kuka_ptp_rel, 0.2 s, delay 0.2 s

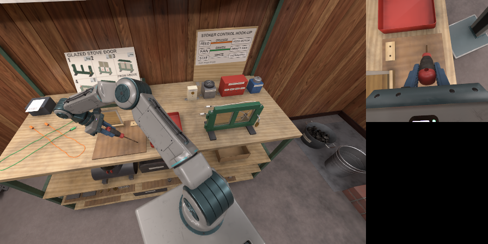R joints -8 65 46 68 -54 96 -13, 576 222 144, -16 -50 -85, -94 33 -1, 32. Torso joints 590. Base. Head -28 50. Camera -10 114 777, 57 -30 -77, -47 -88 0

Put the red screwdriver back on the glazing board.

PTP_REL {A1 -3.60, A2 4.53, A3 -1.41, A4 -6.73, A5 -0.59, A6 0.08, A7 -1.32}
GRIP(21.1)
